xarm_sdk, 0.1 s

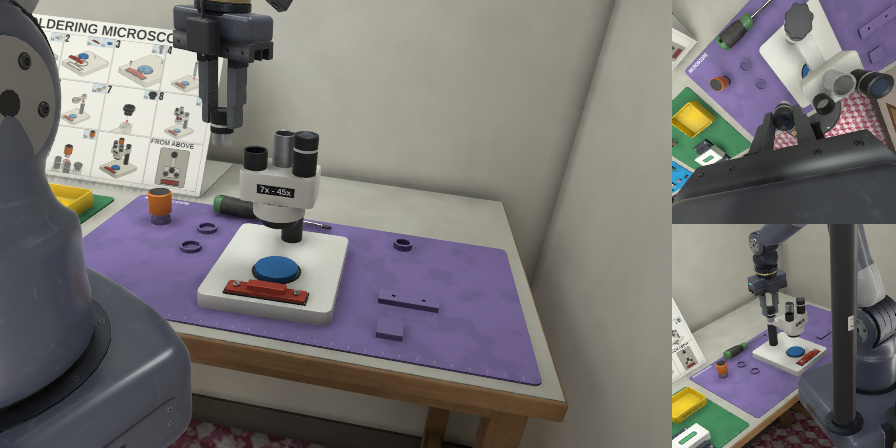R 423 129 1001, 0 1 -100, 8 -100 -1, 27. Base. Camera -58 -331 1177, 78 46 -43, 54 -84 9
arm.set_servo_cartesian([423.5, 128.9, 1001.2, -179.6, 0.0, 4.9])
arm.set_gripper_position(212)
base.move(0.0, 0.0, 0.0)

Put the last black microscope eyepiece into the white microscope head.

arm.set_servo_cartesian([416.6, 83.2, 1022.7, -179.9, -0.2, -2.0])
arm.set_gripper_position(142)
